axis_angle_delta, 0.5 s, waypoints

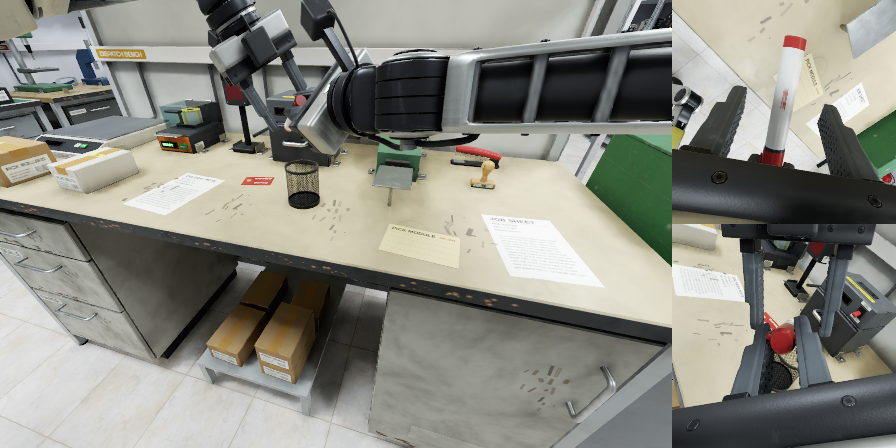R 519 192 267, 61 77 -18, 68 -38 63, 18. L 561 227 249, 20 -40 -89, 67 -60 43, 60. Camera 125 24 347, 80 23 -56, 27 -96 0

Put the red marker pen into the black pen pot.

right position: -0.1 0.0 0.0; rotation: 0.33 -0.94 -0.06 0.5; gripper: 0.0
left position: -0.8 3.1 4.2; rotation: 0.56 -0.71 -0.42 9.3; gripper: 10.0
